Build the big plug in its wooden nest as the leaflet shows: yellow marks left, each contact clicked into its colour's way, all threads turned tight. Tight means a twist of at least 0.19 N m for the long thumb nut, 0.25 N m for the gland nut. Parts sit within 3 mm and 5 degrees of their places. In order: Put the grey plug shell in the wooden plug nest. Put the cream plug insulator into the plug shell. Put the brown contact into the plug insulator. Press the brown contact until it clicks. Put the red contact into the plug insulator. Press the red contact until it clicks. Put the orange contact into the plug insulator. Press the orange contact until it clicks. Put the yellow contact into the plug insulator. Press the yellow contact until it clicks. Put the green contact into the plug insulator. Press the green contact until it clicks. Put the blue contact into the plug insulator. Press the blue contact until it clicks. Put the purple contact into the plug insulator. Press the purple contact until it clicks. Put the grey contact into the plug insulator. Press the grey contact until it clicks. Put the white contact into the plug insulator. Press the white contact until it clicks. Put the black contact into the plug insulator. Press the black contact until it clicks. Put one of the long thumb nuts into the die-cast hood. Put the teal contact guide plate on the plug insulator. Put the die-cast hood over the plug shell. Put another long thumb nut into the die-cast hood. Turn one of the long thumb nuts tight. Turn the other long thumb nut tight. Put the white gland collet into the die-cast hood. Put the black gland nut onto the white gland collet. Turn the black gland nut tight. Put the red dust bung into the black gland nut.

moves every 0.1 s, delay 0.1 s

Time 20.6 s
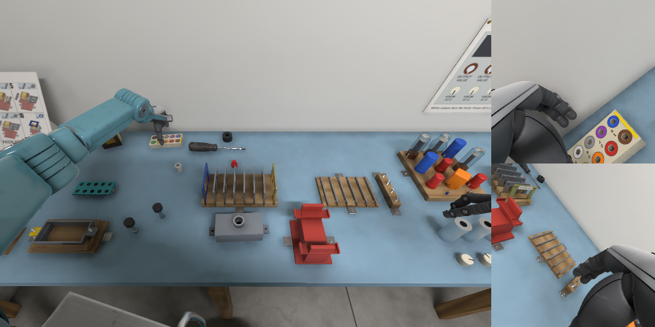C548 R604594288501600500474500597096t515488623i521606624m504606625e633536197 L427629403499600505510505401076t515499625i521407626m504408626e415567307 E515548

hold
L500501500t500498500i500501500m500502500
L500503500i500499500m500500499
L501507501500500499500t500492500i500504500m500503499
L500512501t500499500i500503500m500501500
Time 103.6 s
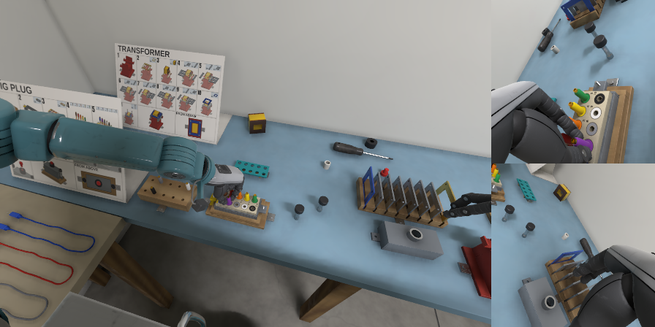C548 R604594287501600500474500597096t515488623i521606624m504606625e633536197 L490626331495600498418494444003t515467624i516443625m506456566e405549308 E515548

Lt500503500i499497500
hold
Lt500501500i499496500
hold
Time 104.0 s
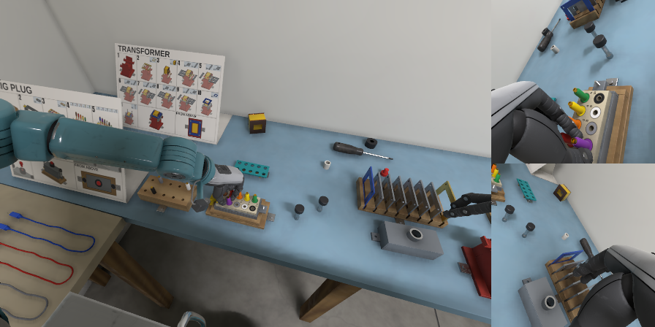C548 R604594288501600500474500597096t515488623i521606624m504606625e633536197 L490626330495600498418494444006t515470624i516442625m506456566e405549308 E515548

Li499496500
hold
Li499496501
L500499501i499495501
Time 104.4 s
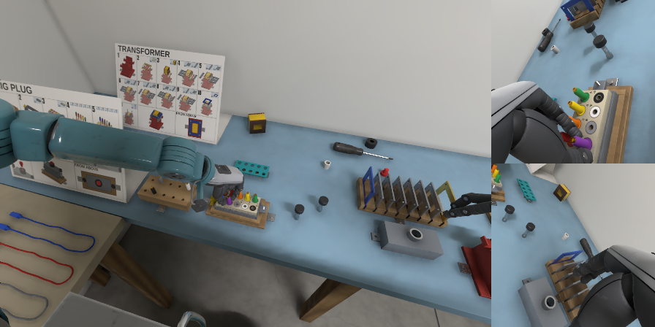C548 R604594288501600500474500597096t515488623i521606624m504606625e633536197 L490626331495600498418495444006t515470624i516441624m506456566e405549308 E515548

L501494501
L500488500
L495484496501500498500
L489484492502500496500m500500502
